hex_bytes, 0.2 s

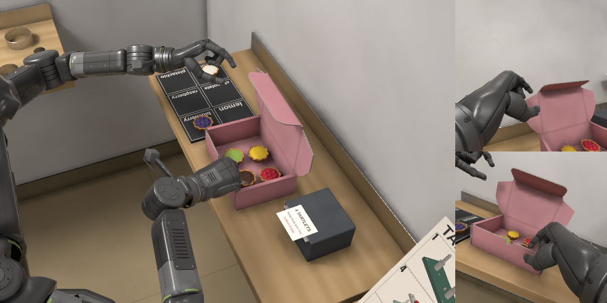R 5 916 765, 26 82 52, 81 -47 34, 6, tips 15 31 124, 15 61 125, 6 43 65, -10 42 58, -22 41 52. L -1 778 973, 82 39 -42, -52 80 -29, 19, tips 15 -24 124, 14 -72 125, 7 -44 74, -10 -40 66, -22 -39 59. Base. Camera 985, 0 74 68, 100 -1 0

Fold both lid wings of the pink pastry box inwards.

7E089E71C805867874CF08007E980080181B80080080C82F8017F88318037F38227687CE7E677483764CCD2800800800800800800800800800800800800800800800800800800
